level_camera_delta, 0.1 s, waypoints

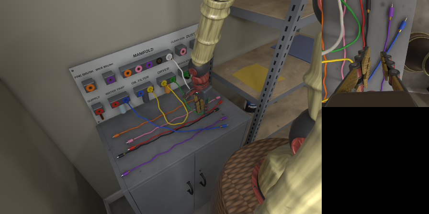R 130 665 661, 11 99 12, 61 3 -79, 23. Base. Camera 781, -8 68 73, 99 11 0

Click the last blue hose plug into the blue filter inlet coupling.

R562506483501527500500 B500500500
